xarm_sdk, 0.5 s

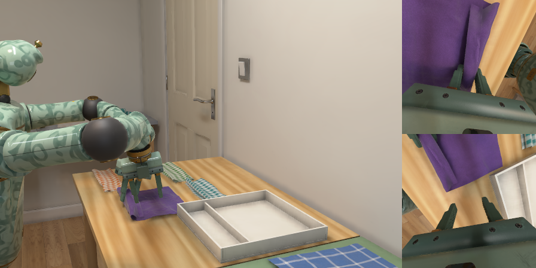R 505 -182 90, 18 9 -98, 96 -22 16, 59. L 487 -11 25, -26 -10 -96, -96 0 26, 27. Base. Camera 190 -1307 521, 39 90 -21, 92 -40 -1
right.set_servo_cartesian([505.3, -182.4, 90.1, 170.9, -7.3, 78.3])
right.set_gripper_position(456)
left.set_servo_cartesian([486.7, -11.1, 25.4, 164.7, -5.3, -88.4])
left.set_gripper_position(210)
base.move(0.0, 0.0, 0.0)

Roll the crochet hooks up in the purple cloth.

right.set_servo_cartesian([502.2, -166.1, 87.1, 163.6, -6.9, 87.0])
left.set_servo_cartesian([500.2, -10.7, 29.6, 144.7, -4.4, -86.7])
left.set_gripper_position(187)
